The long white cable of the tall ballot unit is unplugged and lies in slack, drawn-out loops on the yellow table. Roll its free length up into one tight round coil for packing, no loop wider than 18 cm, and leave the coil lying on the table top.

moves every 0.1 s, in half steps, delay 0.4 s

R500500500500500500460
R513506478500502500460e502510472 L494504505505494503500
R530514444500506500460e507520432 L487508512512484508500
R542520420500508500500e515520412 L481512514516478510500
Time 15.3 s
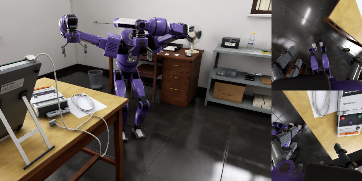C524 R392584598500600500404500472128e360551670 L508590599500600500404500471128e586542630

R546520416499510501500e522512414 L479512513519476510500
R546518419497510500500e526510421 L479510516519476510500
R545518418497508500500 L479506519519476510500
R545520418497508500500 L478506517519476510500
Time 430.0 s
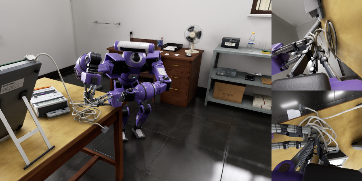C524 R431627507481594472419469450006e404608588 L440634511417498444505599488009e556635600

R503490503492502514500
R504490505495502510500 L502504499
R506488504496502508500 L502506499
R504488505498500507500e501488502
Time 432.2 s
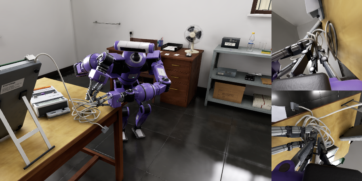C524 R434623510461583460427445459008e403605589 L439634512417496445503599489009e555637601

R512484510e508482497
R513482512e509486495 L500524494
R513484512
R512494510
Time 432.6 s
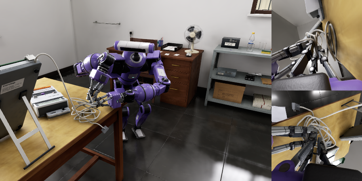C524 R435623511461583459427445459008e403606589 L439634511416496445502599489009e554639601

R509504507e505496496 L497496499
R506504504e501494497
Re501496497
hold
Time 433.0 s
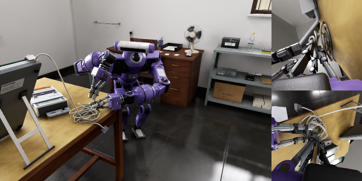C524 R437620513461583460427445459006e403603589 L439638511417498444505599488008e554639601

R500500500
hold
hold
hold
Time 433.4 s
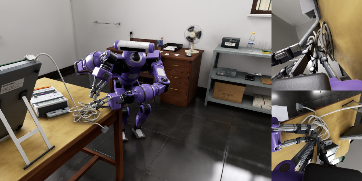C524 R438621513460583461427445459006e404602589 L439637510417498444505599488008e553638601

hold
hold
Le499510503
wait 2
Le497512503
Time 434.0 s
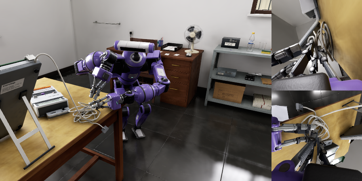C524 R438621513460583461427446458006e404602589 L439637510417498444505599488008e553638601

hold
Le497516503
hold
Le495520504
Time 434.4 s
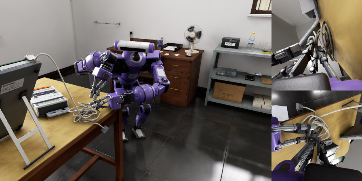C524 R438621513460583461427446458006e404602589 L439637510417498444505599488008e553639601

Le492528507
R500500500 Le488532509
L500500500e484538510
R492494503497500497500 Le486532509
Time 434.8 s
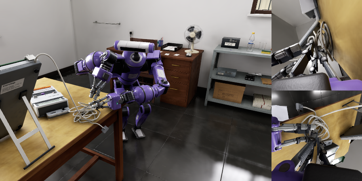C524 R438621513460583461427446458006e404602589 L439637510417498444505599488008e552642602

R482486509492498495500 Le493514505
R473478514491496493500 L500498500502498499500e500500500
R472478517490496491500 Le504492499
R471478515491496493500 L500500500501500497500
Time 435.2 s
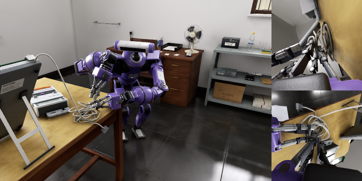C524 R438621514461583461427446459006e404602589 L439638511417498445506599489008e550649604

R467478514491494493500 L500500500503500497500
R463476516493492494500 L498502501506498493500
R462474518493492494500 L498500501509498490500
R464474518493492494500 L499500498513498489500
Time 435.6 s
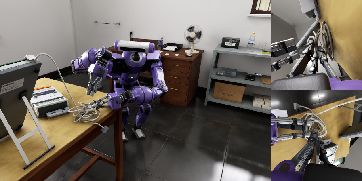C524 R433616516466582454425447461006e397601595 L439637510417499444506599490008e549650604

R462474518493492494500 L499502498515498488500
R459476517493492494500 L499504498515496488500
R461474516493492494500 L499504498514496486500e495468493
R473482512497494497500 L497502499514498486500
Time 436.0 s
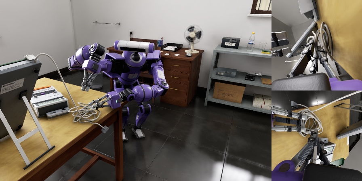C524 R425611520473580447425448460006e388599604 L439638510418507443511599495008e551645602

L497502499515498488500
R500500500500500500500 L497506499515498488500
L497504499514498486500
L497502499514498486500
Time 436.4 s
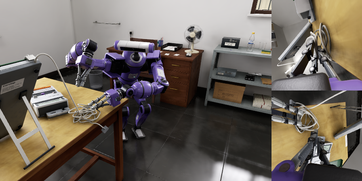C524 R416605523480579442425449458006e380597614 L438638510421520443520598506008e550640601

R500500500 L497500499515498488500
L499504498515496488500
L500502500514498486500
L498500501511498490500
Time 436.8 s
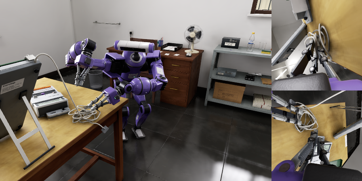C524 R416605524480579442425449457006e379597616 L438639510424533444529594516008e547633600

hold
hold
hold
L500500500500500500512
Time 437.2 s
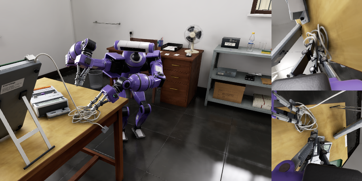C524 R416605524480579442425449457006e379597616 L438639510428546447537589526008e543627599

L500500500
hold
hold
hold
L503500501
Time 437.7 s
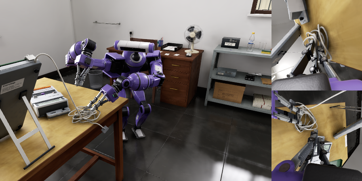C524 R416605524480579442425449457006e379597616 L437639510429547447538588528008e542625599

L503498501
L505498502
L506496504
L508496505
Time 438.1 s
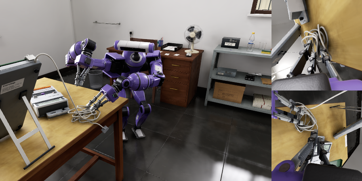C524 R416605524480579442425449457006e379597616 L438640510429547447538588528020e542625599

L509494507
L512492510
L517488513
L523484515
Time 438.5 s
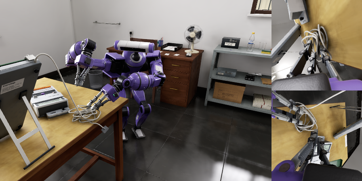C524 R416605524480579442425449457006e379597616 L439639510429547447538588528020e543625599

L524482519
L528482519
L532480522
L539474530501498502500
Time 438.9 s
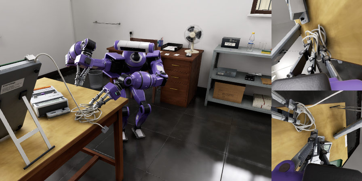C524 R416605524480579442425449457006e379597616 L442637513429547447538588528020e548625599

L548468538499496503500
L556466541499496503500e571486514
L560464546499496503500
L560464548499496503500
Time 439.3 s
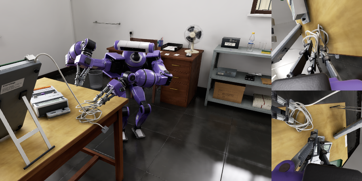C524 R416605524480579442425449457006e379597616 L448633518429547447538588528020e556624600

L560466548501494502500
L562470547501494502500
L565474549499494503500e569490530
L565482549498494501500e568490535
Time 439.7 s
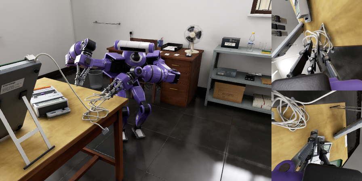C524 R416605524480579442425449457006e379597616 L461625528431544443535590528020e571622603

L565484549500494500500e564492536
L565484549501494502500e561494539
L567486548501494502500e560496542
L567482548500494500500e560490546
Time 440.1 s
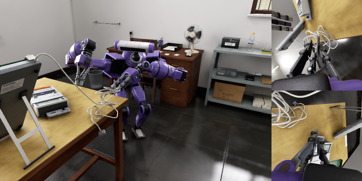C524 R416605524480579442425449457006e379597616 L475619538433542439532591528020e586620609

L567484548500492500500e558488549
L566484546501492502500e558488553
L564486547501494502500e555490557
L546488532500496500500e539490543
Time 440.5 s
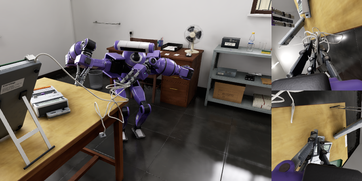C524 R416605524480579442425449457006e379597616 L489616549436541435529591529021e600619618

L518494515
hold
hold
hold
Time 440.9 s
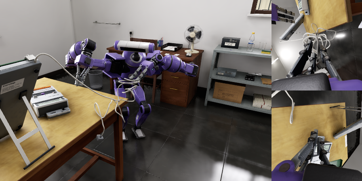C524 R416605524480579442425449457006e379597616 L503612560439540432527592530020e613617630

hold
hold
hold
hold
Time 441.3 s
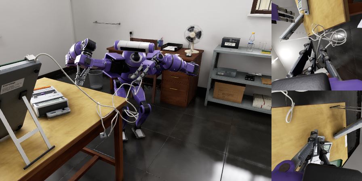C524 R416605524480579442425449457006e379597616 L504612560440541432527591531020e614616632

L500500500
hold
hold
hold
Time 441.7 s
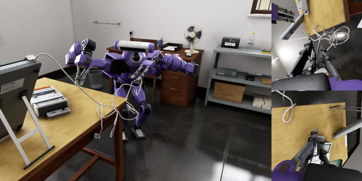C524 R416605524480579442425449457006e379597616 L504612560440541432527591531021e614616632

hold
hold
hold
hold
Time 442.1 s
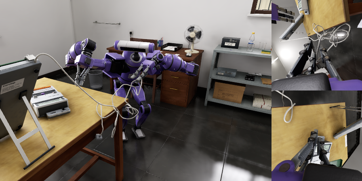C524 R416605524480579442425449457006e379597616 L504612560439541432527591531021e614616632

hold
hold
hold
hold
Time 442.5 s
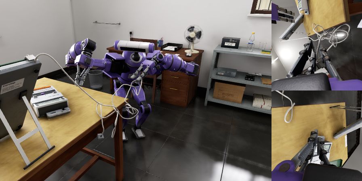C524 R416605524480579442425449457006e379597616 L504612560439541432527591531021e614616632

hold
hold
hold
hold
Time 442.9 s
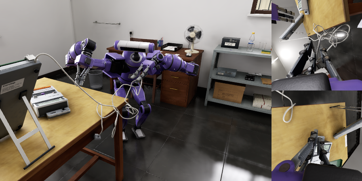C524 R416605524480579442425449457006e379597616 L504612560439541432527591531021e614616632

hold
hold
hold
hold
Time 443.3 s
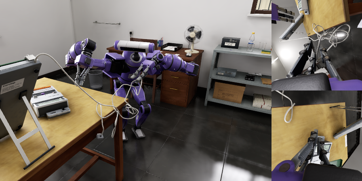C524 R416605524480579442425449457006e379597616 L504612560439541432527591531021e614616632

hold
hold
hold
hold
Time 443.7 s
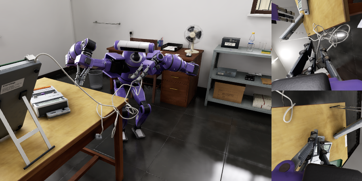C524 R416605524480579442425449457006e379597616 L504612560439541432527591531021e614616632

hold
hold
hold
hold
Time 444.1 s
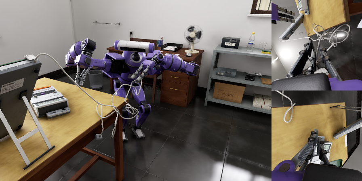C524 R416605524480579442425449457006e379597616 L504612560439541432527591531021e614616632

hold
hold
hold
hold
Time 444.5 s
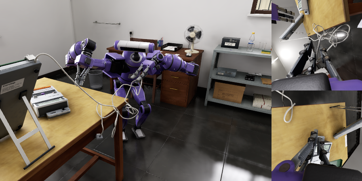C524 R416605524480579442425449457006e379597616 L504612560439541432527591531021e614616632

hold
hold
hold
hold
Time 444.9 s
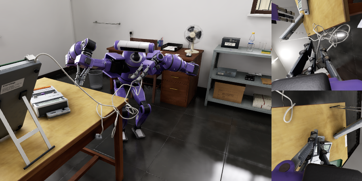C524 R416605524480579442425449457006e379597616 L504612560439541432527591531021e614616632

hold
hold
hold
hold
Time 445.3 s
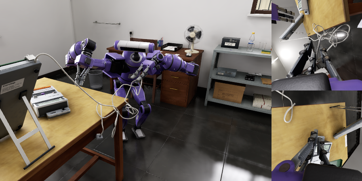C524 R416605524480579442425449457006e379597616 L504612560439541432527591531021e614616632

hold
hold
hold
R512508493506502487534 L500500500500500500490
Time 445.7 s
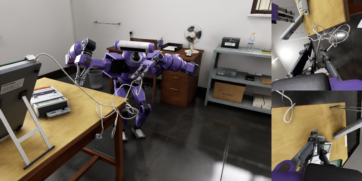C524 R416605524480579442425449457006e379597616 L504612560439541432527591531021e614616632

R525518487511504477500 L500500500500500500490
R530522483514504474500 L502500499500500500490
R528520483514504474500 L500500500
R529518485512504474500 L500500500500500500492
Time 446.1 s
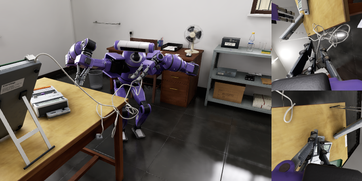C524 R416605524481579442424450457006e379597616 L504612560440541432527591531021e614616632

R529520485511504472500 L500500500500500500495
R529522485512506474500 L500500500500500500495
R531522485515506477500 L500500500500500500495
R532524484517506481500
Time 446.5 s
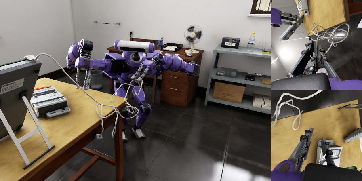C524 R422610520496587451415471456039e383598611 L504612560440541432527591531011e614616632

R534528481515506484500
R534530481516508486500
R534530483519508487500e531506467
R534530483519508489500e534502466
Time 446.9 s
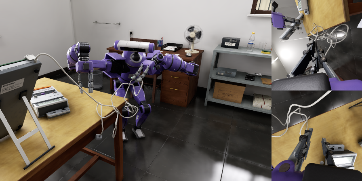C524 R429615517511591461410492457040e386599606 L504612560440541432527591531004e614616632

R534530483517508489500
R534532483517508489500
R531530485517508489500
R520518491
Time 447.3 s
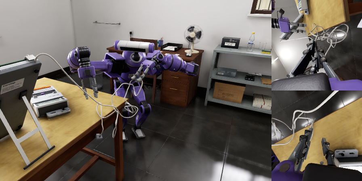C524 R437621513519594473408508463040e392601598 L504612560440541432527591531004e614616632

hold
R500498500500500500500
hold
L500500500
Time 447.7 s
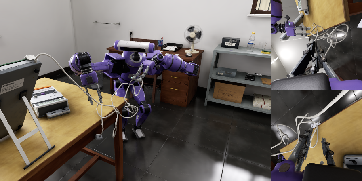C524 R444628509525596485407519470040e400603591 L504612560440541432527591531004e614616632

hold
hold
hold
R504512500503504501492
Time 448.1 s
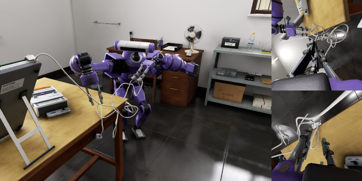C524 R444628509525596485407520470040e401604590 L504612560440541432527591531004e614616632

R509522501506508500500
R513528500507508502500
R513526500507508502500
R511524502507508502500
R509524501506506500500
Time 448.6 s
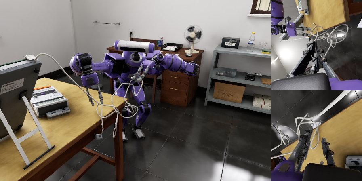C524 R444629509524596486406520472039e401604590 L504612560440541432527591531004e614616632

R508524499504506500500
R506522498504506500500
R506520498504502500497
R504520499503502501497
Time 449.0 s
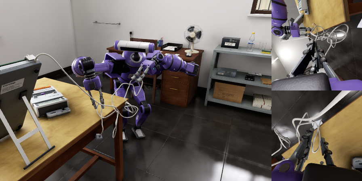C524 R447635510522597489404520479032e403606589 L504612560440541432527591531004e614616632

R504522499503504501500
R504520499502502499470
R504512499
R502506499500500500500
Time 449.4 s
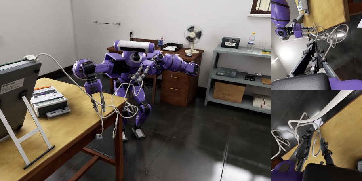C524 R448640509522597492404520483032e404608588 L504612560440541432527591531004e614616632

hold
hold
hold
hold
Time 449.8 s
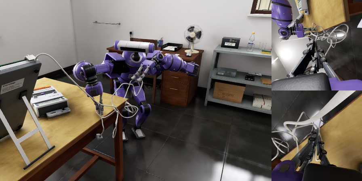C524 R449643509522597493403520484002e404609587 L504612560440541432527591531004e614616632

hold
hold
hold
hold
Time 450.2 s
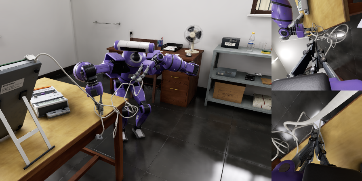C524 R449644509522597493403520484002e404609587 L504612560440541432527591531004e614616632

hold
hold
hold
hold
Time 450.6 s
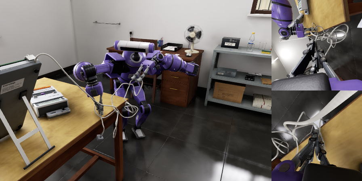C524 R449644509522597493403520484002e404609587 L504612560440541432527591531004e614616632

hold
hold
hold
hold
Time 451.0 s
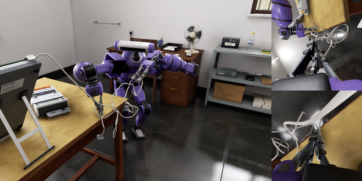C524 R449644509522597493403520484002e404609587 L504612560440541432527591531004e614616632

hold
hold
hold
hold
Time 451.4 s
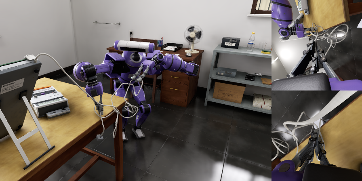C524 R449644509522597493403520484002e404609587 L504612560440541432527591531004e614616632

R505490502 L497490499
R511480507499500496500 L496478495
R514476508 L495474493
R513474506499500496500 L493474494
R515472505498500494500 L493474494
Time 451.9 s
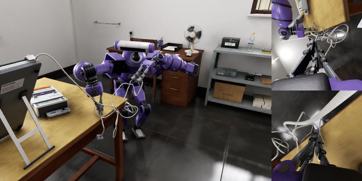C524 R449644509522597493403520484002e404609587 L504612560440541432527591531004e614616632

R513470506498500494500 L493472494
R509466507498502494500 L493468492e490480491
R507462506495500493500e494484507 L492464490e488476490
R504458505495500491500 L490462491e485476488
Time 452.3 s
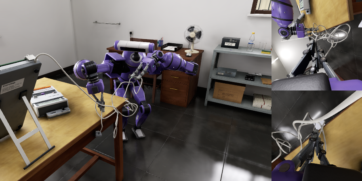C524 R452639510524597492404522484001e404608587 L503607559440541432527591531004e612614630

R504454505495500491500 L488458490498500501500
R504454505495500493500 L490460489
R504456505495500493500 L490460489
R503456503495500491500 L490460489
